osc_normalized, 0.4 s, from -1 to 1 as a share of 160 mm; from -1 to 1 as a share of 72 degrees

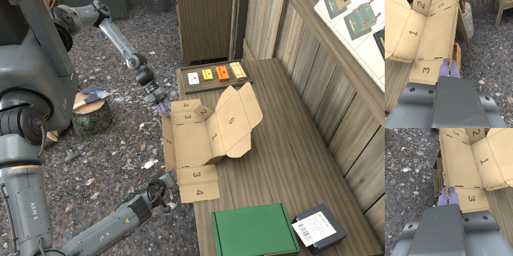R 378 -145 35, 36 76 -54, 83 -1 55, 6. L 377 164 36, 36 -76 -55, -84 0 -55, 6. Base. Camera 434 -738 989, 4 65 -76, 99 -12 -5

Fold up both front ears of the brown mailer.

[0.114, -0.007, 0.036, 0.002, 0.414, -0.006, 0.99, 0.113, -0.003, 0.039, 0.002, 0.416, 0.005, 1.00, 0.000, 0.000, 0.000]
